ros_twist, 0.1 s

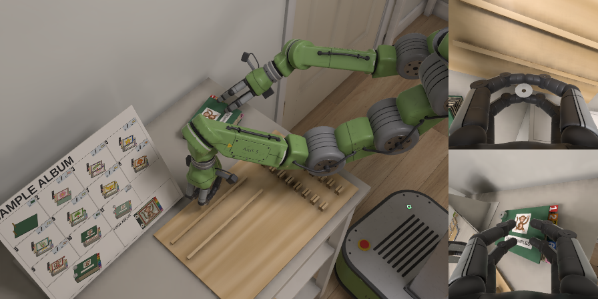R 576 422 71, 33 77 -54, 50 -63 -59, 22, tips 18 -19 147, 18 19 146, -18 18 147, -18 -19 146. L 388 645 34, 0 1 -100, -37 93 1, 0, tips 18 8 130, 18 -4 130, -18 -5 131, -18 6 131. Base. Camera -231 1064 1236, 47 -37 -80, -63 -78 -1

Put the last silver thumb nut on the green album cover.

right_twist: {linear: {x: 0.001, y: -0.005, z: -0.022}, angular: {x: 0.00, y: 0.00, z: 0.00}}
right_gripper: {position: 0.022}
right_thumb: {thumb_x: 0.000, thumb_y: 0.000, thumb_z: 0.000}
right_index: {index_x: 0.000, index_y: 0.000, index_z: 0.000}
right_middle: {middle_x: 0.000, middle_y: 0.000, middle_z: 0.000}
right_ring: {ring_x: 0.000, ring_y: 0.000, ring_z: 0.000}
left_twist: {linear: {x: 0.000, y: -0.005, z: 0.001}, angular: {x: -0.02, y: -0.03, z: 2.02}}
left_gripper: {position: 0.000}
left_thumb: {thumb_x: 0.000, thumb_y: 0.000, thumb_z: 0.000}
left_index: {index_x: 0.000, index_y: 0.000, index_z: 0.000}
left_middle: {middle_x: 0.000, middle_y: 0.000, middle_z: 0.000}
left_ring: {ring_x: 0.000, ring_y: 0.000, ring_z: 0.000}
cmd_vel: {linear: {x: 0.000, y: 0.000}, angular: {z: 0.00}}
